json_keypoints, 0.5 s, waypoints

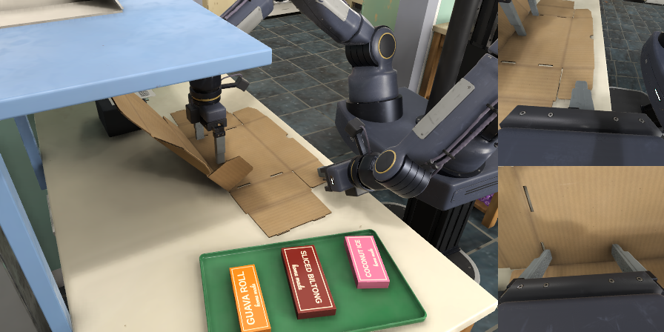R 591 -83 15, 1 0 -100, -8 100 0, 110. L 404 127 22, 7 -84 -53, -100 -8 0, 0. Base. Camera 830 719 542, -32 -75 -58, -92 40 -1
{"right": {"points": [590.6, -82.9, 134.9, 596.9, -147.4, 14.9, 586.1, -18.3, 14.8]}, "left": {"points": [395.3, 228.6, 86.3, 393.9, 126.6, 22.4, 413.9, 128.2, 22.4]}, "base": [0.0, 0.0, 0.000]}

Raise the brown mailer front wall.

{"right": {"points": [589.3, -82.6, 126.2, 594.4, -147.5, 6.3, 584.0, -17.9, 6.2]}, "left": {"points": [358.6, 187.4, 155.8, 339.9, 91.3, 80.2, 399.6, 96.7, 82.4]}}
